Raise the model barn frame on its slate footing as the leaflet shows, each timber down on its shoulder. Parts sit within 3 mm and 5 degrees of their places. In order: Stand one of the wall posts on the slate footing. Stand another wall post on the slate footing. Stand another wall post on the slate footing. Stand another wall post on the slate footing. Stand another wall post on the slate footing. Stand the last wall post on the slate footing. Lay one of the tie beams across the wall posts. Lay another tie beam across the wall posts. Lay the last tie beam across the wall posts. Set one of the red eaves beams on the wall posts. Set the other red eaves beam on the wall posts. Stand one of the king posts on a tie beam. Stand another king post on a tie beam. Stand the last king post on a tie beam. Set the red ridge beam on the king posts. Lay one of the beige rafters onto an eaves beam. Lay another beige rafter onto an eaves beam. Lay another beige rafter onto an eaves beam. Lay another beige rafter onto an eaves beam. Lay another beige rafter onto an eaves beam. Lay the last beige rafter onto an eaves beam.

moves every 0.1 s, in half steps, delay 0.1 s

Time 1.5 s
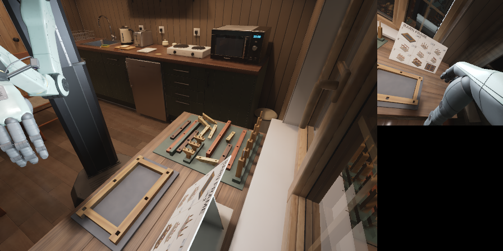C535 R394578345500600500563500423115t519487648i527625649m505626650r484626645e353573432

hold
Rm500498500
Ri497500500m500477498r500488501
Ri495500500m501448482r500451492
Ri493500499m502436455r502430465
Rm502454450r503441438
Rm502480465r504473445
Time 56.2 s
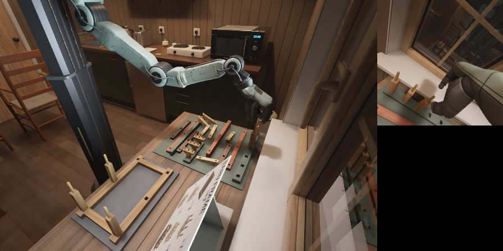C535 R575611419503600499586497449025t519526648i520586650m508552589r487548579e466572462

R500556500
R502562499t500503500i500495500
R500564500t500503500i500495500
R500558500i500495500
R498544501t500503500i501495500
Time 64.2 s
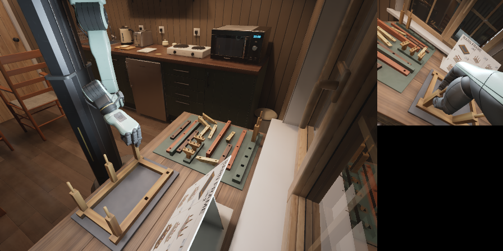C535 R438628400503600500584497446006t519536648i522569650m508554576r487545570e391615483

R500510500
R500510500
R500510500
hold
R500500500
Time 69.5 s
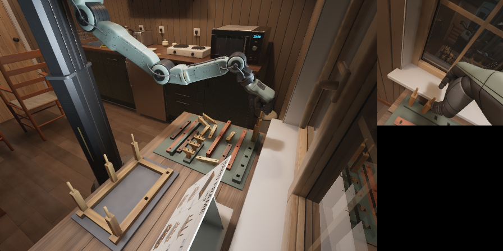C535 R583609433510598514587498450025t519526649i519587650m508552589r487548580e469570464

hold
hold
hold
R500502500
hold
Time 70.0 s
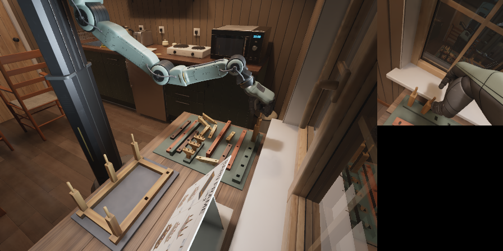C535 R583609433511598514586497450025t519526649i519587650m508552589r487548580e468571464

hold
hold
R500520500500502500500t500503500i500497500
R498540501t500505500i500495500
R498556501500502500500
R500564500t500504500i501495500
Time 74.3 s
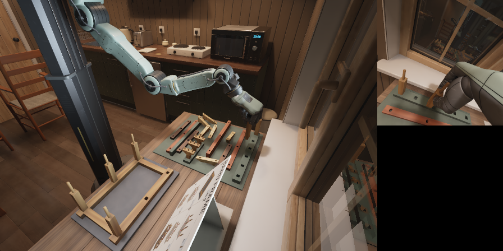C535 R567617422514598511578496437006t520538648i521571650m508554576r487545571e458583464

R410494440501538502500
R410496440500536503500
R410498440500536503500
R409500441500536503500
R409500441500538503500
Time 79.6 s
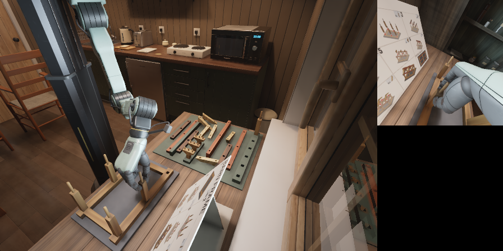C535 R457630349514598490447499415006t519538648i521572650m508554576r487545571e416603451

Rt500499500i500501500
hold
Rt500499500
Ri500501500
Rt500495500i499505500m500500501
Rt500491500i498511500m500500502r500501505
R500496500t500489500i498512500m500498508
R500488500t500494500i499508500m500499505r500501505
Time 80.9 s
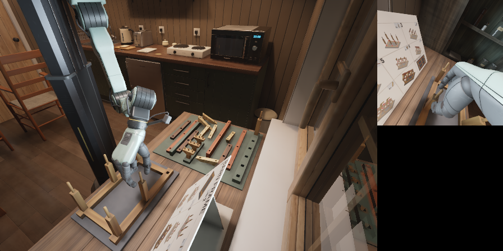C535 R457618349514598489447499415025t519525649i519587650m508552588r487548579e418601448

R533416524501492502500
R555432540500486500500
R571454553500478500500
R580472558500472500500
R584484560500470500500
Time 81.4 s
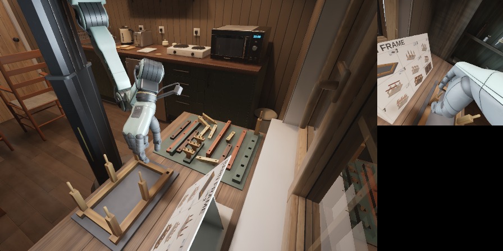C535 R472600361515598491461498408025t519526649i519587650m508552589r487548580e427597447

R584494560502468499500
R583498561502468499500
R584500563500468500500
R583502561500468500500
R586504561502468499500
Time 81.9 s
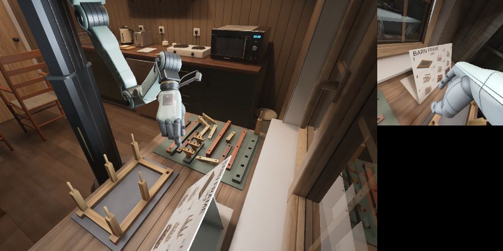C535 R496599378516599496490498401025t519526649i519587650m508552589r487548580e433597454

R586502561502468499500
R584502560500468497500
R584502560500468497500
R583504561500468500500
R583502561500468500500
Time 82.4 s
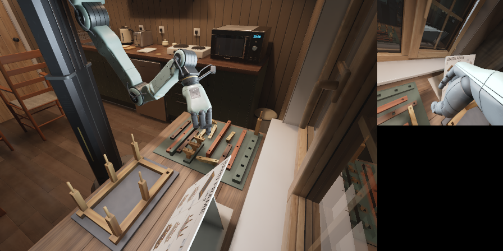C535 R519600395516599501521498402025t519526649i519587650m508552589r487548580e440595460

R586502561500468497500
R586502561500468497500
R583504561500468497500
R584502560500468497500
R584502560502468499500
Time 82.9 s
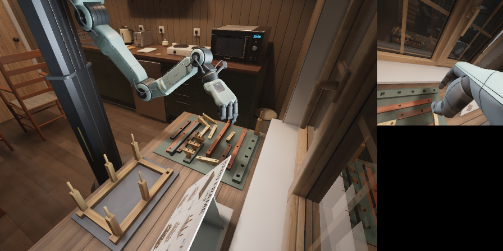C535 R543601412516599506549498413025t519526649i519587650m508552589r487548580e449591464

R586502561502468499500
R584502560500468497500
R584502560500468497500
R584502560500468497500
R584504560500470497500
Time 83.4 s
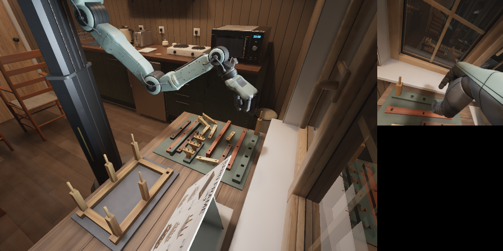C535 R566601429513599511574498432025t519526649i519587650m508552589r487548580e460582466

R584508560500472497500
R584510560500474497500
R579514556500480497500
R570520549500488497500
R548526533500494497500
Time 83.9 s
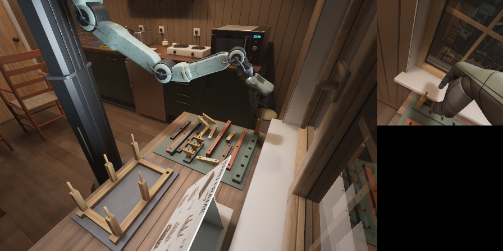C535 R587604444511598514586498449025t519526649i519587650m508552589r487548580e470570469

R523526515
R504520502
R499510498
hold
hold
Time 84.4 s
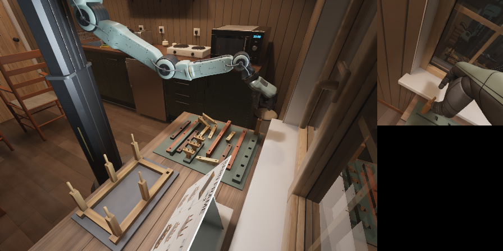C535 R591609447511598514587497450025t519526649i519587650m508552589r487548580e474566471

hold
hold
R500520497t500502500i500498500
R499540498t500505500i500495500
R499556498
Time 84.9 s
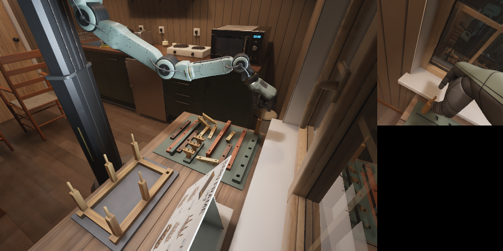C535 R591614447511598514587497450022t519527649i520585650m508552589r487548580e473566471

R500564500499502498500t500504500i500495500
R500564500t500504500i501494500
R500556500i501494500
R500542500t500504500i501494500
R499528498t500504500i500495500
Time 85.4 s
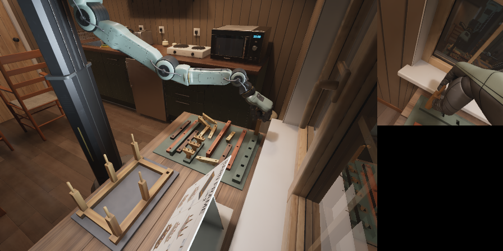C535 R591629447512598514586497450012t519533649i521576650m508552589r487548580e473567471

R500514500t500504500i500495500
Rt500504500i500495500
Rt500501500
Rt501507498i501493497m500500499r500500499
Rt501514496i502486495m500500496r500500496
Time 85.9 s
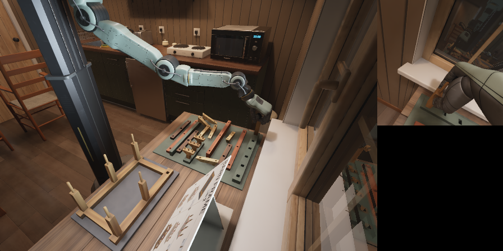C535 R591631447512598513586496450007t519536649i521572650m508552589r487549579e473566471

R500498500t502521493i503481492
R500492500m500500496r500500496
R500484500i503481493m500500496r500500497
R500476500m500500496r500500497
R500472500m500500496r500500497
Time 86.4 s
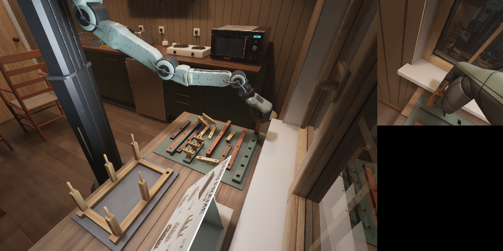C535 R591628447512598513586496450005t519538648i521571650m508552582r487549573e473567471

R500474500m500500496r500501497
R500478500
Rm500500497r500501497
R498496501
Rt503519494m500501498r500501498
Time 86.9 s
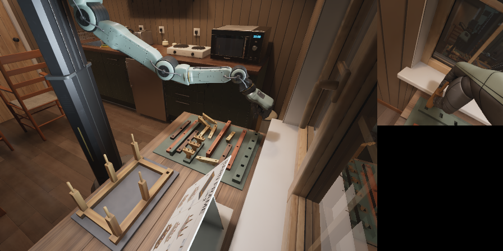C535 R591624447512598513586496450005t519538648i521571650m508553577r487550569e472568471

R500500500
Rm500501499r499502499
Rr500498501
Rr500498501
hold
Rr500498501
hold
Rr500498501
hold
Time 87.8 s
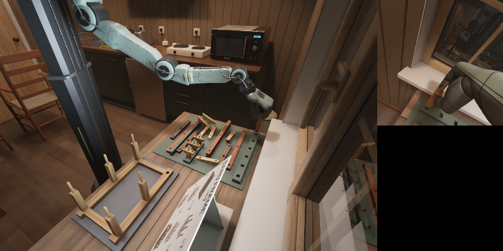C535 R591624447512598513586496450005t519538648i521571650m509554576r487547570e473567471

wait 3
R492486496
R481474490
R464472478
R447472469
R432476460
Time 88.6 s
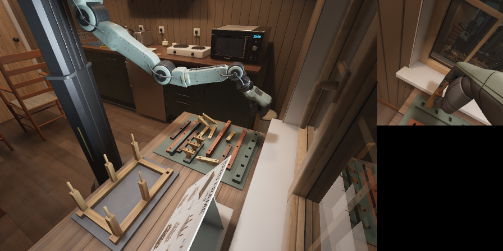C535 R584618442512598513586496449005t519538648i521571650m509554576r487547570e466576470

R419480451
R411484447
R407486445
R407490445
R407492445
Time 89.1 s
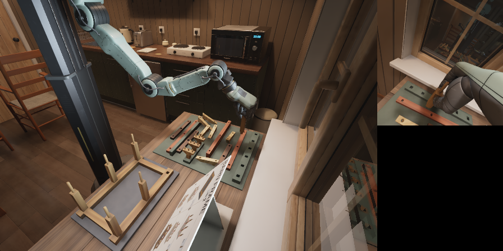C535 R560613428513598513586495449005t519538648i521571650m509554576r487547570e450590465

R407492445
R407494445501500504500
R407494445
R408492444501500502500
R407492442
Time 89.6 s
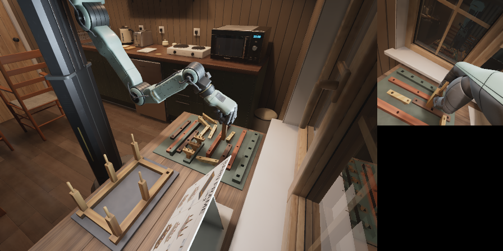C535 R537612415512598513586496449005t519538648i521571650m509554576r487547570e439596461

R405492444
R407494445
R407494445
R408494444501502502500
R408494444
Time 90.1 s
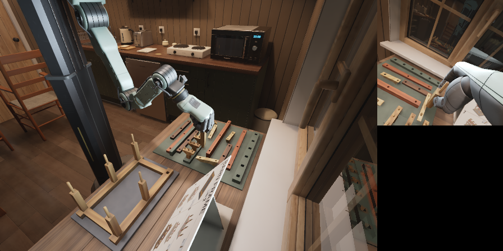C535 R508609398512598513586496448005t519538648i521571650m509554576r487547570e424602455

R407496445
R405500444
R408510444
R411520447
R424534457
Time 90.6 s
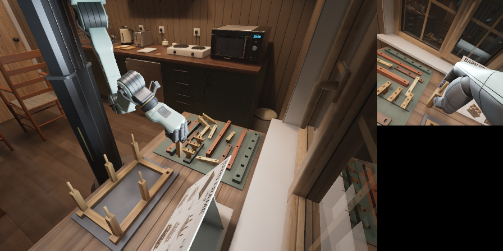C535 R483611383512598514586497448005t519538648i521571650m509554576r487547570e412603450

R445548468
R468550480
R488540492
R497524500
hold
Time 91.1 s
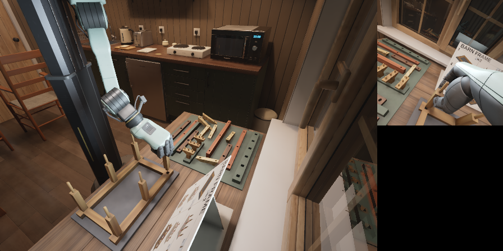C535 R475622379512598514586497448005t519538648i521571650m509554576r487547570e407606452

hold
hold
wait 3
R500500500
R502504499
R502510499
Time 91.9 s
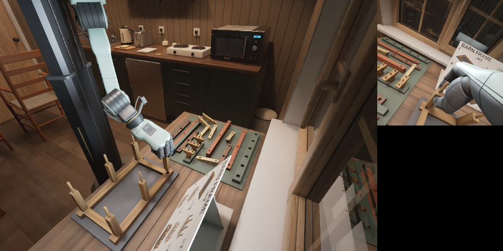C535 R475623379512598514586497448005t519538648i521571650m509554576r487547570e407606452

R500512500
R500512500
R500510500
R500510500
R500510500
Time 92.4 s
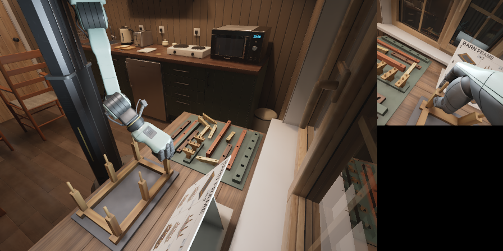C535 R475626378512598514586497448005t519538648i521571650m509554576r487547570e407606453

R500512500
R500512500
R500510500
R500510500
R501510502
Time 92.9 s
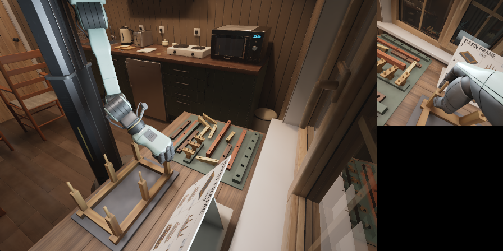C535 R475629378512598514586497448005t519538648i521571650m509554576r487547570e406607454

R501510502
R500508500
hold
R500500500
hold
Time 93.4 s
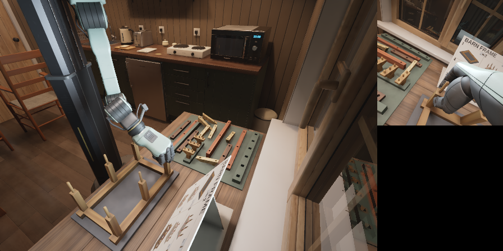C535 R475630379512598514586497448005t519538648i521571650m509554576r487547570e406607454

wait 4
Rt501510497i501490497r500499500
R500498500t499500500i500499500r500500501
Rt500499500i500501500r500501500
Rr500501500
Rt501500500i500501500
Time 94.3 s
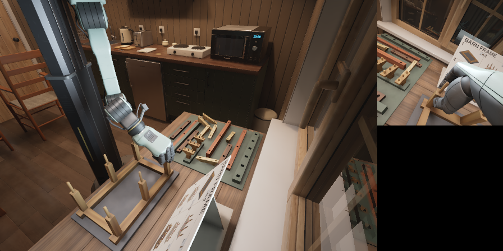C535 R475629378512598514586497448008t519536648i521573650m509554576r487547571e406607454

Rt501499500
Rt500495500i499505500m500500501
Rt500490500i498511499m500501504r500500504
R500494500i499511500m500500506r500500506
R500488500t500496500i499507500m500496507r500500506
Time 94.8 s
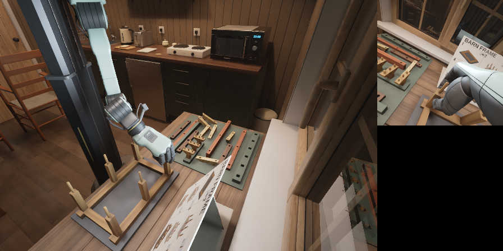C535 R475629378512598514586497448016t519531648i520578650m509554577r487547571e406607454

R500484500m499498507r500501505
R500484500m499500506
R500488500r500501502
Rm500500503
Rm500500502
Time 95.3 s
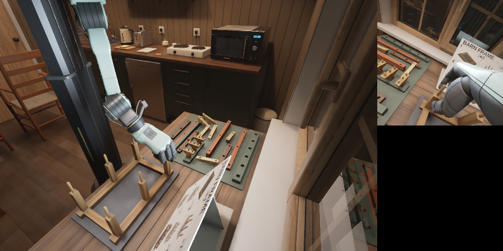C535 R475626378512598514585497448023t519527648i520586650m508552588r487548579e406606453

hold
hold
R501490502e500490500
R501474502e500474500
R500458500e502462499
R498452501e500458497
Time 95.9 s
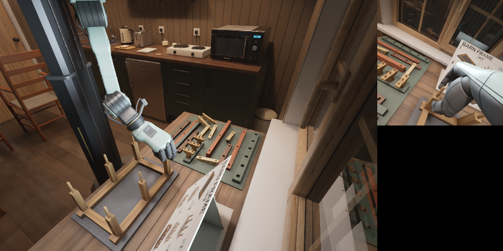C535 R475623379512598514586497448023t519527648i520586650m508552589r486548579e407604453

R498452501e502458499
R500458500e500458500
R500470500e500460503
R500486500e498476504
hold
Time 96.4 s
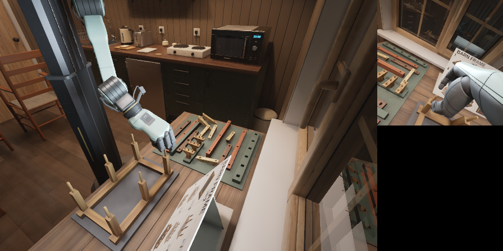C535 R475611379512598514586497448023t519527648i520586650m508552589r486548579e407592453

hold
hold
hold
hold
Rt500497501i500505501m500500504
Rt500485502i502513502m499505524
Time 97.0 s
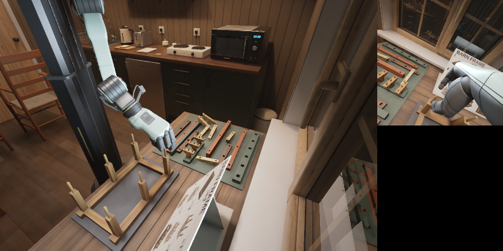C535 R475611379512598514585497448024t519526649i520587650m508552590r486548579e407591453

Rt500472501i506529501m498530550
Rt500468499i510533498m498558553
R500500500t500476497i507524497m501566533
Rt500486498i505511498m502540510
Rm502521500
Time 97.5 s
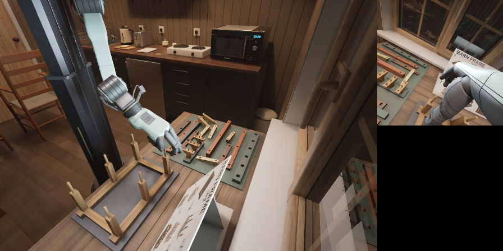C535 R475611378512598514586497448113t519490648i529625649m507618650r486548579e407591453

hold
hold
R500492506t500507501i501498500m500496500
R500484513t500511501i501495500m500491500
R502484527498500501500t500513501i500493500m500488500
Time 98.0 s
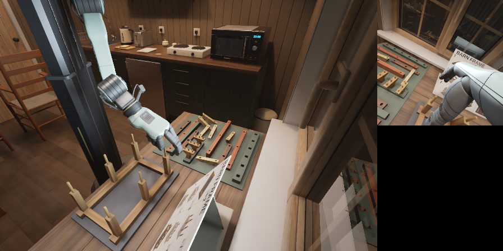C535 R475609380512598514586497448106t519494648i531618651m508621650r486548579e407591454

R503488544497502503500t500511500i500494498m500489500
R503494563495502504500t500511500i500496498m500489500
R503502576492502506500t500511500i500495499m500489500
R505508580491504508500t500511500i500493500m500489500
R506512581491504508500t500511500i500490500m500489500
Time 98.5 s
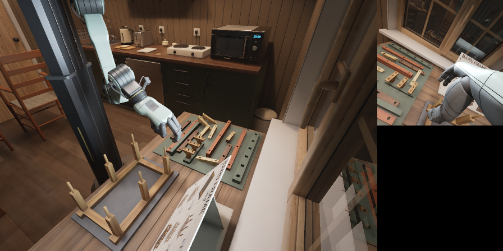C535 R476609397507599507584497446075t519512649i530608650m508603650r486548579e404596467

R506514581492504506500t500510500i500489500m500489500
R505516580492504506500t500510500i500489500m501489500
R505518577491504508500t500508500i500489500m501489500
R506518579491502508500t500506500i500489500m500495500
R505518580492502506500t500501500i500495500m500496500
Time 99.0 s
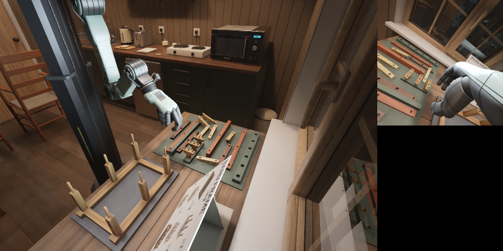C535 R477613418501600498582498443044t519525649i530591650m508586650r486548579e396600484

R505520580492504506500t500502500i500495500
R506520579492504506500t500501500i500499500
R506520579491504508500t501508499i500495499m500496499r500501498
R505522577492504509500t500501500i500498500m499500500r500500501
R505524577494504508500t500505499i500496499m500498499r500500499
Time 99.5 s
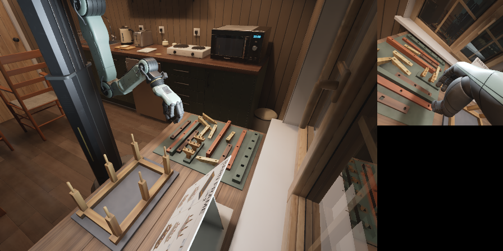C535 R478618440493599489580499440034t520530648i530585650m508583649r486549578e386601493

R505526577492504506500t500497501i500500501m500502501r500500501
R505530577492504506500
R505534574494504508500r500500501
R505538571494504508500t500499500
R506544563494502508500
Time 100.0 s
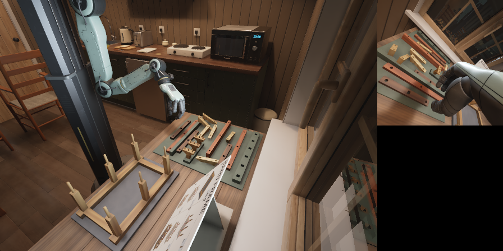C535 R479627460486597481577499436038t520528649i530585650m508585650r486548579e381600493

R504548551495502507500
R501546536498502504500
R501542520
R501532507
R501520502
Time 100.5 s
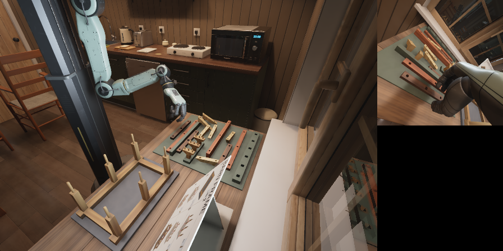C535 R480638469482596479576500435038t520528649i530585651m508585650r487548580e380600491

R500510500
hold
hold
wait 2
R500510500
R499524498
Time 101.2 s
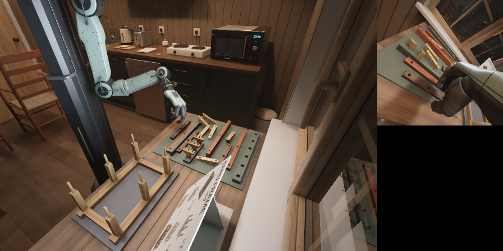C535 R480640469482596479576500436038t520528649i530585651m508585650r487548580e380600491

R499534498
R500536500499502498500
R498530501
R498522501500500500500
R500514500
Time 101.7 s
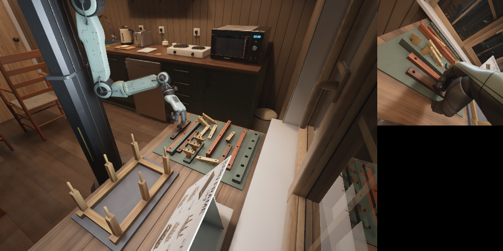C535 R479649469482596479576499435038t520528649i530585651m508585650r487548580e378600491

R500510500
R500506500
R498506501i501501500
R498506510
R498504520
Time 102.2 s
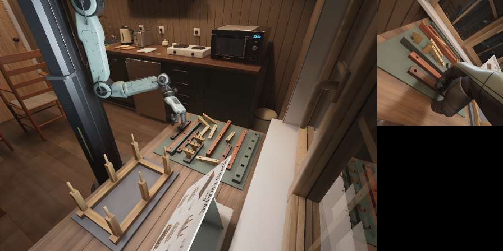C535 R480650469483596479576499435038t520528649i530584650m508585650r487548580e378600491

R499504530
R500502534
R498502535i500500499
R498502535
R499502530
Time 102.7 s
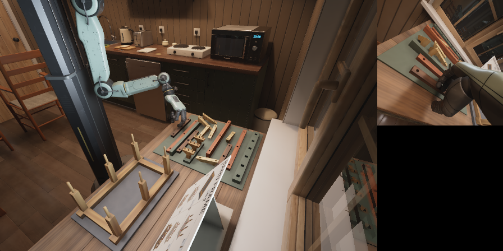C535 R479650477483596479576499435038t520528649i531585650m508585650r487548580e379600490

R500500521
R499500511
hold
R500494500
R500488500i501499501
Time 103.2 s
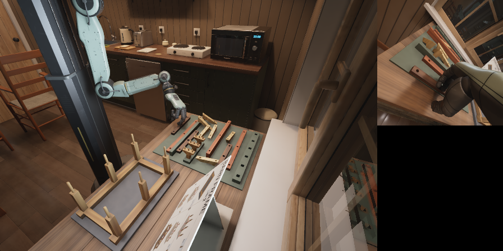C535 R479650481482596479576500435038t520528649i531585649m508585650r487548580e380600490

R503482500502498499500i500499501
R506476498503496497500
R512480493509490495500
R519486489515484490500
R521490488517482489500
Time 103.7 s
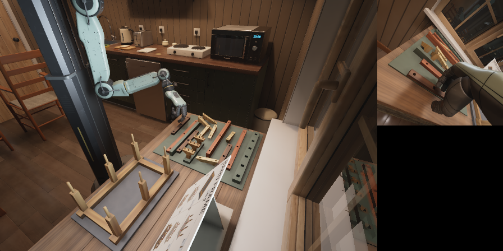C535 R481645480486598483580501439038t520528649i531584650m508585650r487548580e378600490

R521492488515482490500
R517496489512486493500
R512500493508492494500
R507502496
hold
